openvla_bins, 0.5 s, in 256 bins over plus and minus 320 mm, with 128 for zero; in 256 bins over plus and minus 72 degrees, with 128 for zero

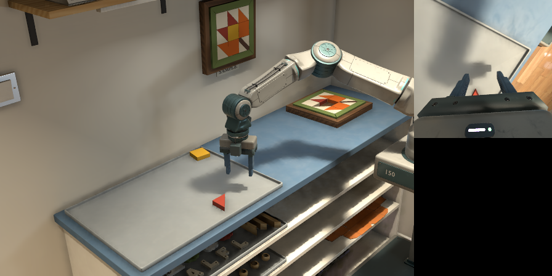R 105 106 1691, 6 89 44, 95 8 -29, 63. Base. Camera 918, -5 -90 -44

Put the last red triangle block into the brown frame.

102 144 100 128 109 119 147 128 128 128
